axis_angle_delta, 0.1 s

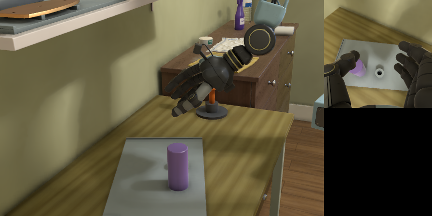R 488 425 238, 63 48 -61, 62 -79 3, 86, tips 0 -56 176, 30 54 178, 0 54 178, -30 54 178. Camera -156 1271 675, 59 -71 -39, -78 -63 -4

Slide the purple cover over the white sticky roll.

position: -2.7 3.6 -2.4; rotation: 0.00 -0.24 0.97 2.1; gripper: 8.7; thumb: 0.0 -0.1 0.0; index: 0.0 0.0 0.0; middle: 0.0 0.1 0.0; ring: 0.0 0.0 0.0
